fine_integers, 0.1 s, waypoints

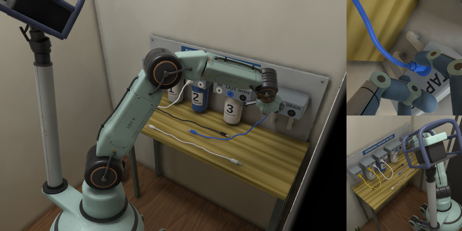R 546 -352 197, 60 -1 -80, 80 1 60, 36, tips 0 28 102, 21 12 147, -21 13 147. Base. Camera -407 -548 821, 66 47 -58, 57 -82 -1
54563,-35179,19697,18415,18584,6006,3552,0,2836,10211,2104,1206,14682,-2118,1263,14708,0,0,0

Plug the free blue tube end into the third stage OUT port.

53659,-34741,20397,18437,18623,5979,3493,0,2827,10186,2111,1224,14678,-2083,1255,14742,-38,49,3
